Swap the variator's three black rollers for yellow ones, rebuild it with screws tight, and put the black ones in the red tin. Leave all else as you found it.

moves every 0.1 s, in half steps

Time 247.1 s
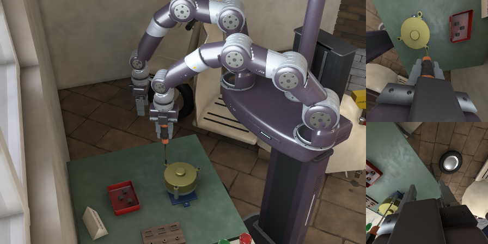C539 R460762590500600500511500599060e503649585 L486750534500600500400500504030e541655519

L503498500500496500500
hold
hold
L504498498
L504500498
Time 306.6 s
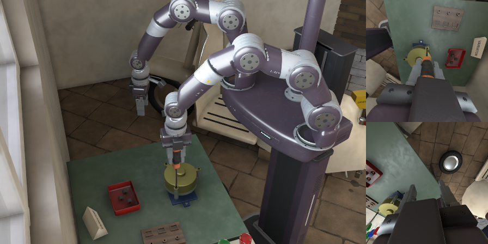C539 R460762590500600500511500599060e503649585 L497752505500600499402500480030e547647503

L503506500500528500500
L504502501500558500500
L506502500501586501500
L506502500500608500500
L506502500500616500500
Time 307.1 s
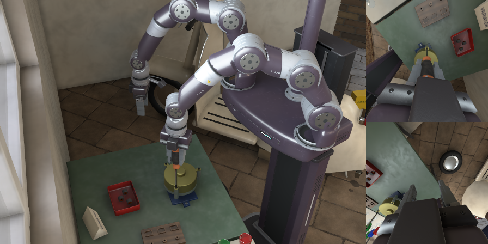C539 R460762590500600500511500599060e502649585 L497752505499600499409500541030e547647503

L506502500500618500500
L506504500500618500500
L506502500500618500500
L506502500500620500500
L506502500499616499500
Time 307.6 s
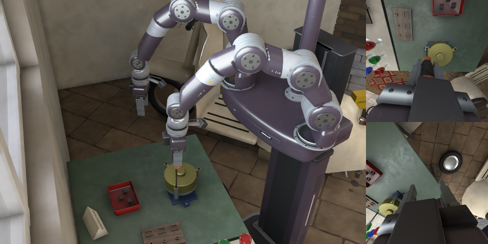C539 R460762590500600500511500599060e502649585 L497752505499600500495500600030e547646503

L506502500499588499500
L503498500500496500500
hold
hold
hold
hold
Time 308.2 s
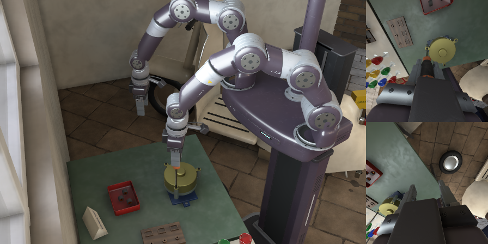C539 R460762590500600500511500599060e503649585 L497752505499600500514500599030e547646503

R500502467500490506500 L503492500
R497508434502480513500 L504482498
R494512410501472520500 L508466491
R491512396498468523500 L514456480
R492512391496468524500 L526464455500504500500
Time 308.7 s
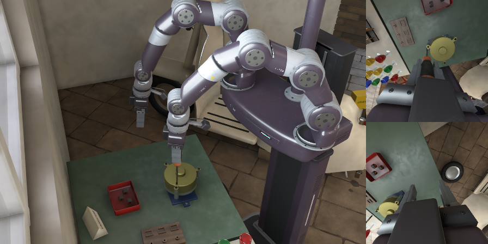C539 R458765572487599499492500600060e504649575 L498746503499600500514500599030e550642502

R494512390495468528500 L539480429500506500500
R501510388492468531500 L547490418500506500500
R506506388491468530500 L548492416499506499500
R512502394490470529500 L546494422499506499500
R515498396488474527500 L542494427499506499500
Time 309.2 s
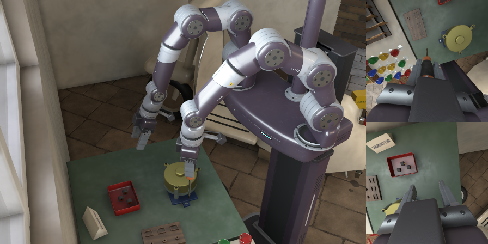C539 R458768543464592486463499593060e508653562 L509743482499600501520499598030e558637491

R522496395485474527500 L542494427499506499500
R531494392482470527500 L544494421499506499500
R538490390481468529500 L544494424499506499500
R545486391480468528500 L540494434499506499500
R552484398478470526500 L527494454
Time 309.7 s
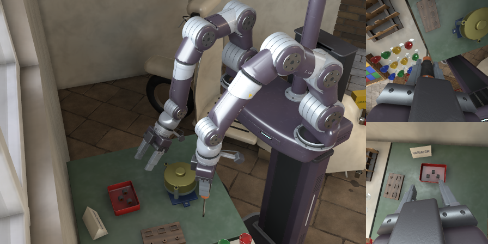C539 R466766514449577462440499580060e516657551 L520741462499600501525499597030e564634482

R561480403475470526500 L512496481
R567476409474470525500
R574474413472470523500
R581470420471470522500
R587468428470470521500
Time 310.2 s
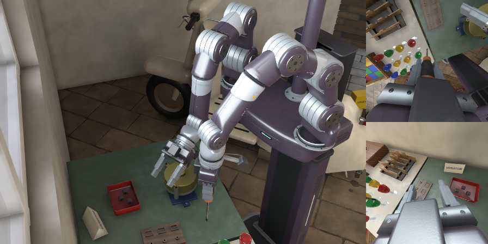C539 R485760489448552433421499561060e526663542 L522741460500600501526500597030e565634481

R591466438468470519500
R596464445467470518500e530528474
R600462454468470517500e529528467
R602460464467470515500e532530466
R594462467466472512500e530532468
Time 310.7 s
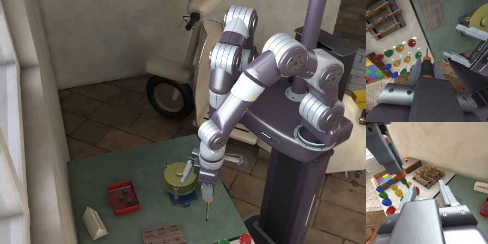C539 R511751474463521410407500538060e535670534 L522741460500600501526499597030e565634481

R581468464471476511500e527530471 L501498501e501500501
R551478457479484508500
R515490451489492503500
R494498451
R490500455500498500460
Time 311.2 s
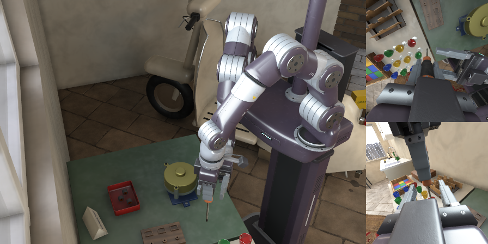C539 R521746462473505404404500527060e539676528 L522741460500600501526499597030e565635481

R493500469500498500460
R498498487500500500460
R500498500500500500470
R501498501
hold
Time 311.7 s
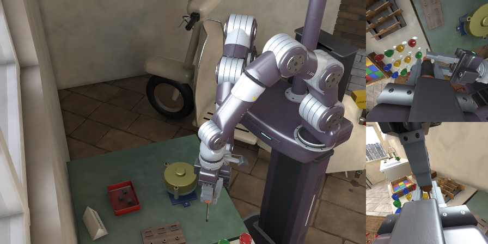C539 R520747457474505404403500526026e539677527 L522741460500600500526500597030e565634481

hold
hold
hold
L502498504501500501530
hold
hold
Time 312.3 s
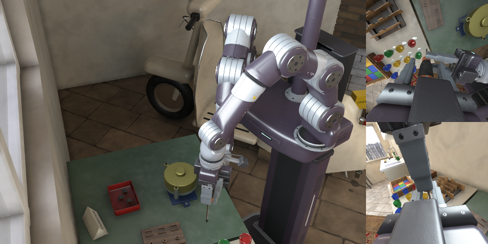C539 R520747457474505404403500526026e539677527 L522741460499600501526499597060e565634481

hold
L501490501
L501460501
L503430503500498500534
L513410501500492500500
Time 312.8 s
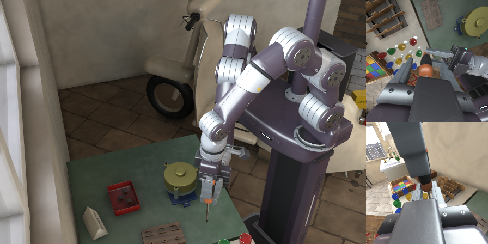C539 R520747457474505404403500526026e539677527 L522731460499600501524499597087e569631483

L528412493500480500500
L555452483499454499500
R496498507503502500500 L578494475500434497500
R477502525513508495500 L590512472501426499500
R455506548520514491500 L591516470501424499500
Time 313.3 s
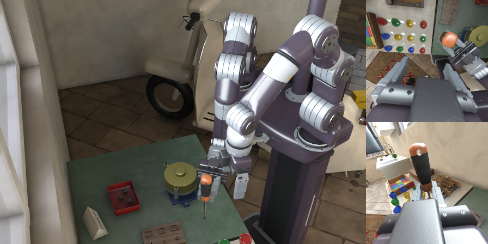C539 R516747461471512405404500530026e538674528 L540724453499600501472499596094e583624485

R438508566525520488500 L591518470499424499500
R429512576529524486500 L590518472499426499500
R426516579531526485500 L580516476500434497500
R427518580531528482500 L566512482500448497500
R427520580529528481500 L536506490499470499500
